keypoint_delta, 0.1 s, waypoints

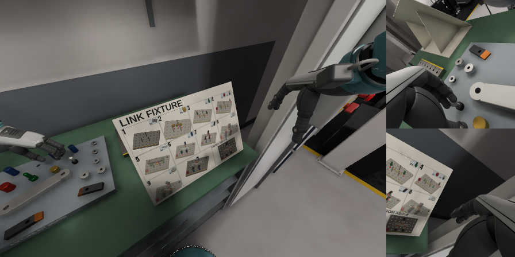R 217 198 237, 0 100 0, 3 0 100, 96, tips 15 -12 123, 21 106 124, 4 106 125. L -506 388 256, 0 100 1, -97 0 -23, 35, tips 15 -22 125, 21 -72 125, 4 -72 126. Base. Camera 477, 0 69 72, 100 0 0

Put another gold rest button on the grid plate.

R500500500 L487527486504499501496499497t500500500i501500500 B500500500
